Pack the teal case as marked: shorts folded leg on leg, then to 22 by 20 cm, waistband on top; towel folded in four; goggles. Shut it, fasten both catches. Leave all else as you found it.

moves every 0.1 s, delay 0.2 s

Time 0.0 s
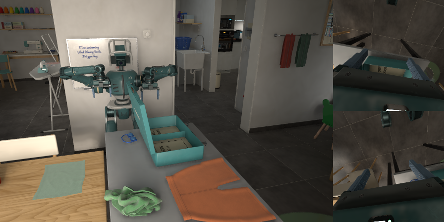C521 R377638684500600500597500523110e306596704 L468643683500600500597500522110e512599743

hold
B500501500
B500504500
B500508500
B500512500
B500516500
B500520500
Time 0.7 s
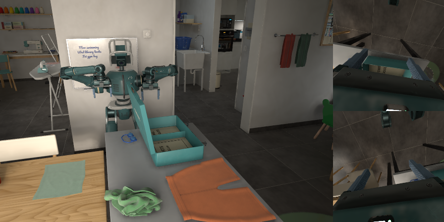C521 R378638684500600501597500523110e307596704 L469643683500600500597500522110e513599744

B500524500
B500527500
B500530500
B500532499
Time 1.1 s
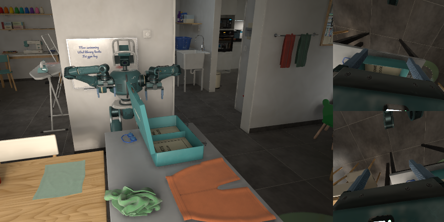C521 R386638686500600501597500523110e315596706 L477643685500600500597500522110e521599745

B500534499
B500536500
B500538500
B500539500
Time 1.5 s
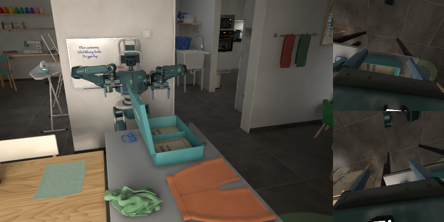C521 R401638690500600501597500523110e332596710 L492643689500600500598500522110e538599749

B500539500
B500539500
B500539499
B500538499
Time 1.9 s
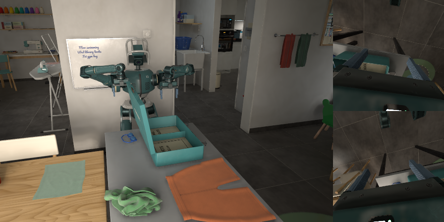C521 R415638693500600501597500523110e344596713 L506643692500600500598500522110e550599752

B500537500
B500536500
B500534500
B500532500
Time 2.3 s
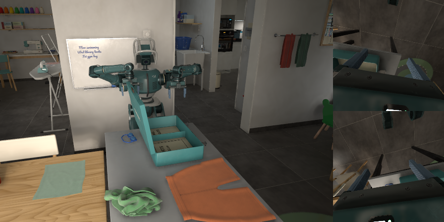C521 R431638697500600500597500523110e360596717 L522643696500600500598500522110e566599756

B500529500
B500526500
B500522500
B500518500
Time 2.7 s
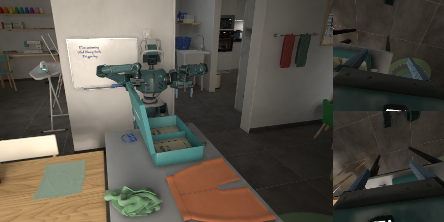C521 R444638700500600500597500523110e373596720 L535643699500600500598500522110e579599759

B500515500
B500511500
B500507500
hold
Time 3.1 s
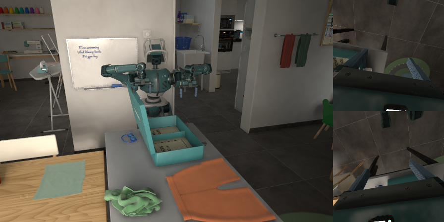C521 R452638702500600500597500523110e381596722 L543643701500600500598500522110e587599761

B500502499
B500502498
B500504497
B500505496
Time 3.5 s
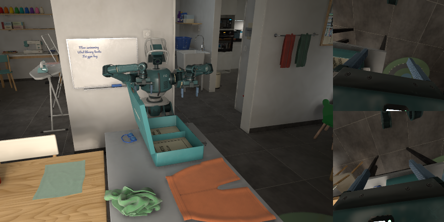C521 R454638703500600501597500523110e383596723 L545643701500600500598500522110e589599761

B500506494
B500508493
B500510492
B500511490
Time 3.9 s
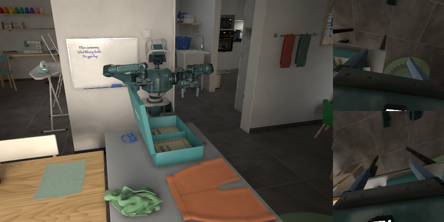C521 R455638703500600501598500522110e384596724 L545643701500600500598500521110e590599760

B500512489
B500514488
B500515487
B501516485
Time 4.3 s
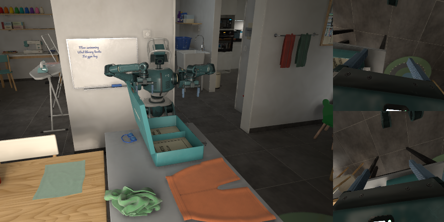C521 R456638705500600501598500519110e386596728 L547643700500600500598500518110e593599758

B501518484
B500520483
B500521482
B500522481
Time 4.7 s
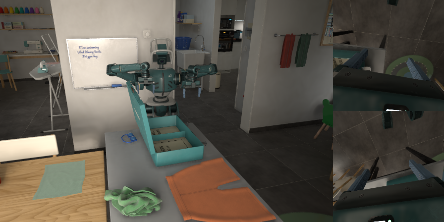C521 R459638707500600501599500515110e390596733 L549643698500600500599500514110e598599754

B501523480
B501524478
B501525477
B500527476
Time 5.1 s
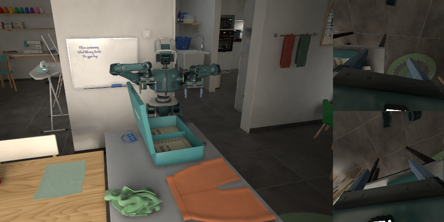C521 R463638711500600500600500508110e396596742 L552643696500600500600500507110e606599748

B500528476
B500529475
B501530474
B501531472
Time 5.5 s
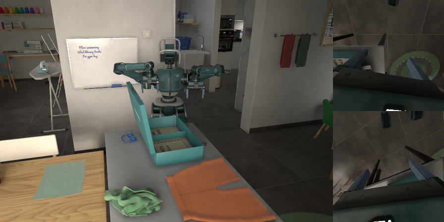C521 R467638714500600500600500501110e403596750 L556643693500600500600500500110e613599741

B501532471
B501533471
B501534470
B501535469
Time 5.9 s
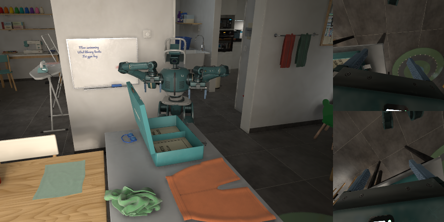C521 R473638717500600500600500493110e412596759 L559643689500600500600500492110e620599732

B501536468
B501537468
B501537467
B501538467
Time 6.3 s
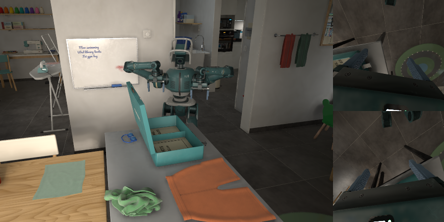C521 R480638721500600500599500484110e423596768 L563643685500600500599500483110e628599722

B501538466
B501539465
B502540465
B502540465
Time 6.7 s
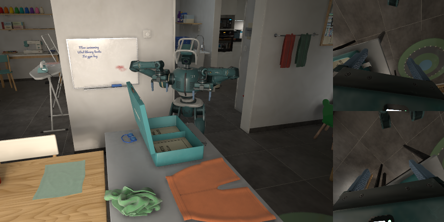C521 R486638723500600500597500475110e432596774 L566643680500600500597500474110e633599713

B501541464
B501541463
B501542463
B502542464
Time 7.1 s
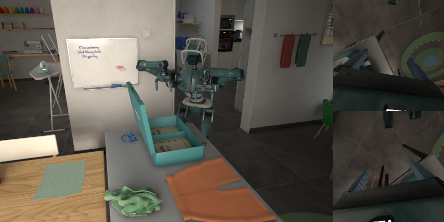C521 R495638726500600500593500464110e450596783 L569643673500600500593500463110e640599696

B502542463
B501542463
B501542463
B501542463
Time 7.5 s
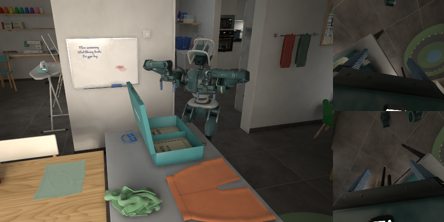C521 R503638727500600500589500455110e461596788 L572643668500600500589500454110e644599686

B502542462
B502542462
B502542462
B501543463
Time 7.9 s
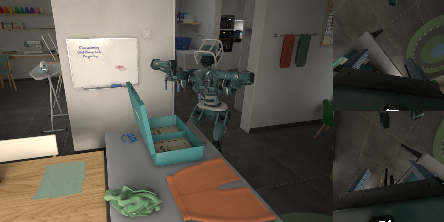C521 R513638728500600500583500444110e481596794 L574643660500600500583500444110e648599667

B501542463
B501542463
B501541463
B501541464
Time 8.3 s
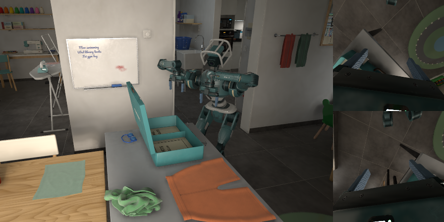C521 R521638727500600500577500437110e494596796 L575643654500600500577500436110e649599656

B502541465
B502541465
B501540465
B501539465
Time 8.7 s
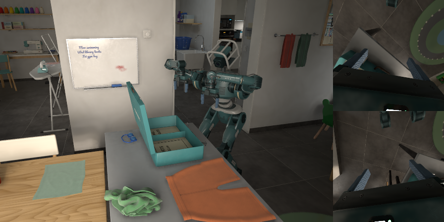C521 R529638726500600500570500429110e510596797 L575643648500600500569500428110e649599641

B501538465
B501538466
B501538467
B501537468
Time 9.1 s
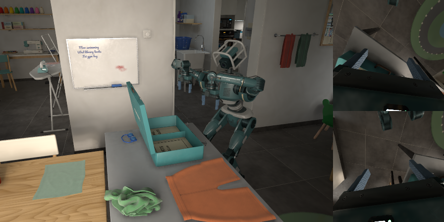C521 R537638724500600500562500422110e525596796 L575643641500600500562500421110e648599627

B501536468
B501535469
B501534470
B501533471
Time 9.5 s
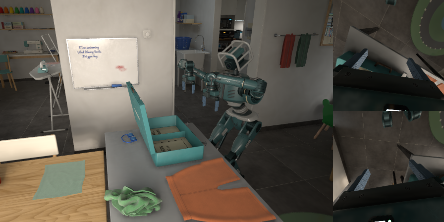C521 R545638721501600500555500416110e540596794 L574643635500600500554500416110e645599614

B501532472
B501531472
B501530473
B501529474
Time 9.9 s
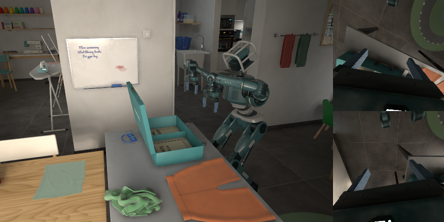C521 R551638718501600500547500412110e552596791 L573643630500600500546500411110e642599602

B501528475
B500527476
B500526478
B500525479
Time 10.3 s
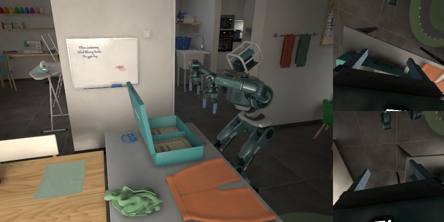C521 R557638714501600500539500408110e566596787 L571643625500600500538500408110e637599590

B501523479
B501522480
B500521482
B500520483
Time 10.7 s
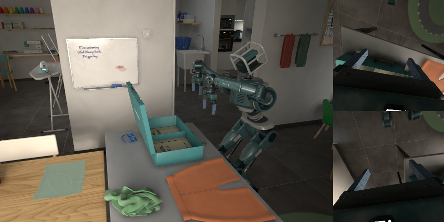C521 R561638711500600500534500406110e572596784 L570643621500600500533500406110e634599584

B500518484
B501516485
B500515487
B500514488
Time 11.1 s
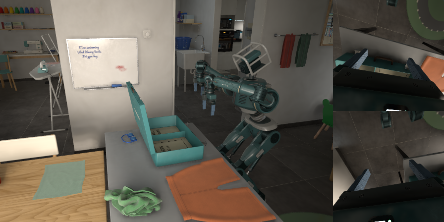C521 R564638709500600500529500404110e579596781 L568643618500600500528500404110e631599578

B500513489
B500511490
B500509491
B500508493
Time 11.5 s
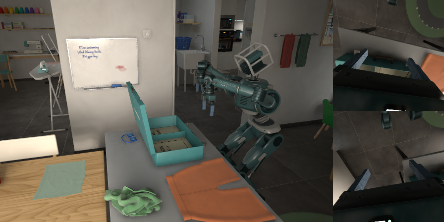C521 R566638707500600500526500403110e584596778 L567643616500600500525500403110e628599574

B500507494
B500505496
B500504497
hold
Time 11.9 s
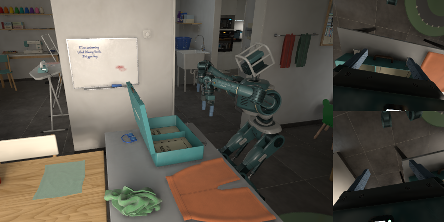C521 R567638706501600500523500403110e587596777 L566643615500600500522500403110e627599571

hold
B500501500
B500504499
B500507499
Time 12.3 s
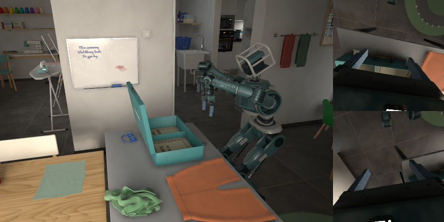C521 R568638705501600500523500403110e588596776 L566643615500600500522500402110e626599570

B500509500
B500511500
B500513500
B500516500
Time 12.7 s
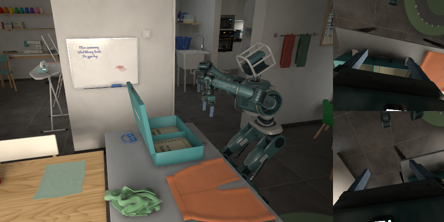C521 R568638703501600500523500403110e589596773 L567643612500600500522500402110e627599567

B500518500
B500520500
B500522500
B500524500
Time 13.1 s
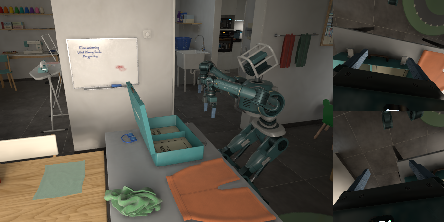C521 R570638696501600500523500403110e591596766 L568643605500600500522500402110e629599560

B500526500
B500528500
B500529500
B500531501
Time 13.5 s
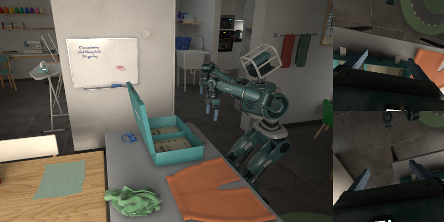C521 R572638687501600500523500403110e592596758 L570643596500600500522500402110e630599552

B500533501
B500534500
B500535500
B500537500
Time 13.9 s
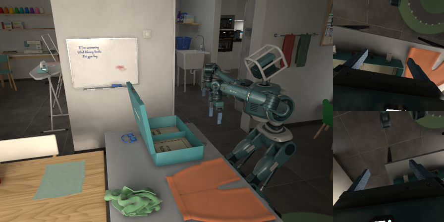C521 R575638674501600500523500403110e595596745 L573643583500600500522500402110e634599539

B500538500
B500539500
B500539500
B500540500
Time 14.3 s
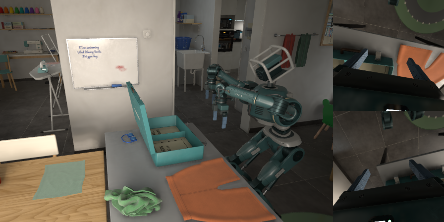C521 R579638657500600500523500403110e600596726 L577643566500600500522500402110e638599520

B500541500
B500541500
B500541500
B500541500
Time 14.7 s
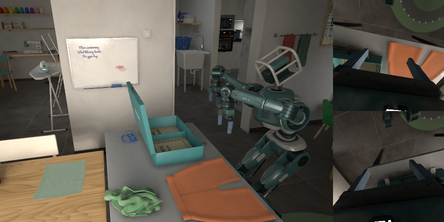C521 R582638643501600500523500403110e603596713 L581643552500600500522500402110e641599508

B500542500
B500541500
B500541500
B500540500
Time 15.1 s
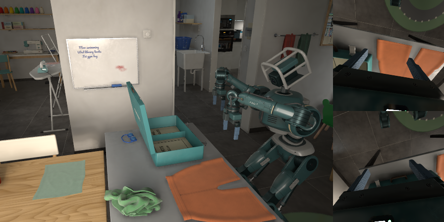C521 R586638625501600500523500403110e607596696 L585643535500600500522500402110e645599490

B500540500
B500539500
B500538500
B500537501
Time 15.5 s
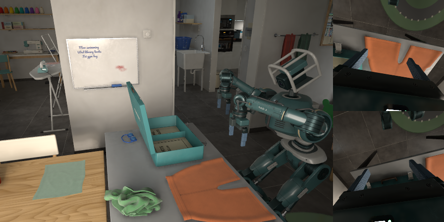C521 R590638609500600500523500403110e610596680 L589643518500600500522500402110e649599474

B500536501
B500535500
B500534500
B500532500
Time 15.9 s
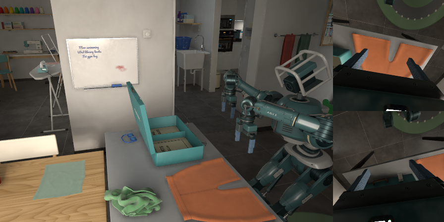C521 R594638593501600500523500403110e614596664 L593643502500600500522500402110e653599458

B500530500
B500528500
B500527500
B500525500
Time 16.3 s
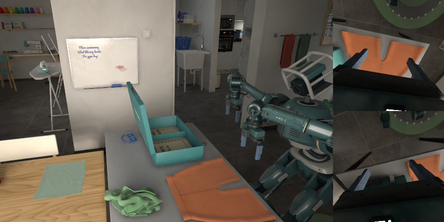C521 R597638580500600500523500403110e617596651 L596643489500600500522500402110e656599445

B500523500
B500521500
B500519500
B500516500
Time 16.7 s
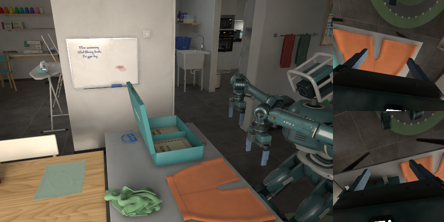C521 R600638569500600500523500403110e620596640 L598643478500600500522500402110e658599434

B500514500
B500512500
B500510500
B500507500
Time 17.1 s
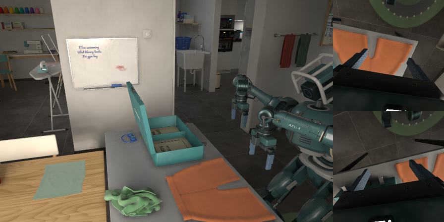C521 R601638561501600500523500403110e622596632 L600643471500600500522500402110e660599426

B500505500
hold
hold
hold
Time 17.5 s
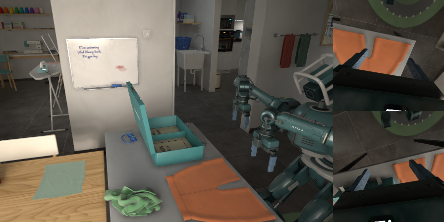C521 R602638559501600500523500403110e622596630 L601643468500600500522500402110e661599424

B501500501
B505497509
B512493522
B521488537
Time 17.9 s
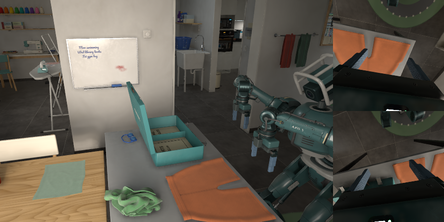C521 R602638558500600500523500403110e621596629 L601643468500600500522500403110e661599424

B528484550
B535481560
B539479568
B542478573
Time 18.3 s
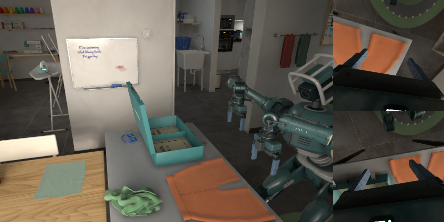C521 R590638549500600500535500406110e597596620 L599643459500600500534500406110e665599422

B543478575
B542478573
B539480568
B534482560
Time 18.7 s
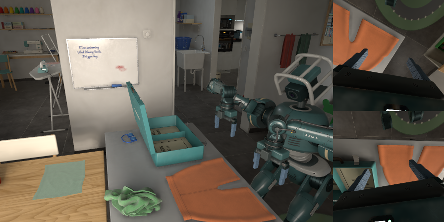C521 R570638528501600500554500416110e561596599 L599643442500600500553500415110e671599420

B528485549
B520488536
B512493522
hold
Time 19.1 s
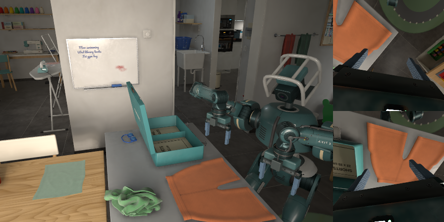C521 R558638509501600500567500426110e540596580 L601643429500600500566500425110e675599420

hold
hold
hold
hold
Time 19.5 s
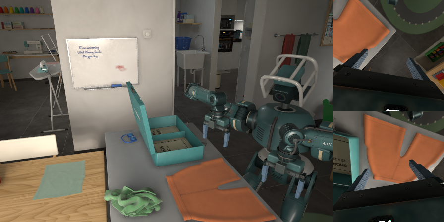C521 R557638506501600500569500428110e538596578 L602643427500600500568500427110e676599420

R495505492499502501496 L500504501500502500496
R490510483499504502492 L500509503500504500492
R487514477499505503500 L500512504500505500500
R486514476498505504494 L500513504500505500494
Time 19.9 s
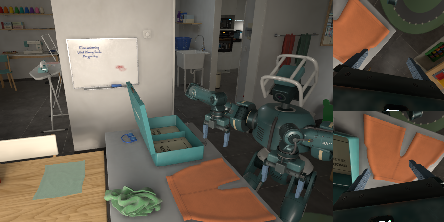C521 R556640505500600499568500426102e538596576 L602644428500600500567500426105e676600419

R484515473497506504500 L500513504500506500500
R482517470497507504493e500502478 L500515505500507500493
R480520467497508505500e501502475 L500517506500508500500
R479521465497508505492e502504472 L500519506500508500492
